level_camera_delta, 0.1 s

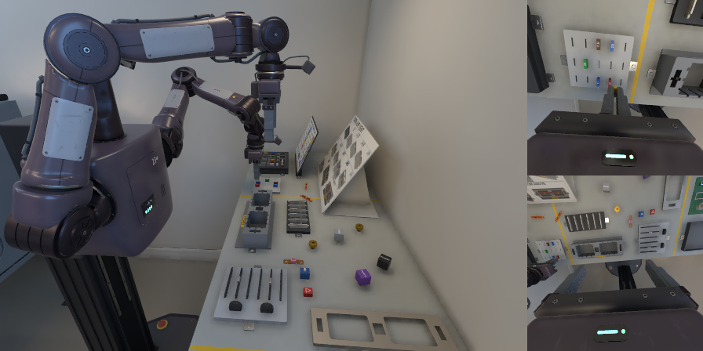R 15 181 651, 0 100 0, -9 0 -100, 110. L -36 465 980, 0 100 0, -8 0 -100, 4. Base. Camera 536, -1 43 90, 100 2 0

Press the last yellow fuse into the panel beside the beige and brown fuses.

R500500500500500500500 L505493546500500500496 B500500500
